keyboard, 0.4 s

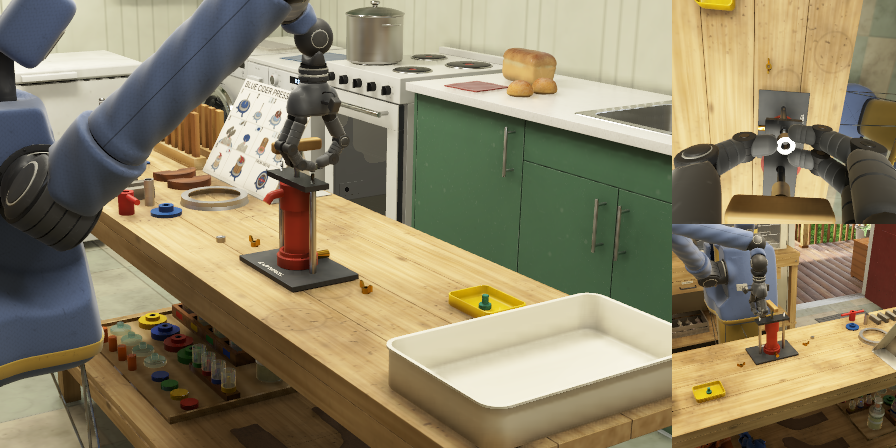R -45 503 2094, -1 100 -1, -85 -1 -53, 11, tips 0 -19 158, 15 14 160, -15 16 160. Camera 742, 0 28 96, 100 0 0

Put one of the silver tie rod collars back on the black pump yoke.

> f3 w1 x11
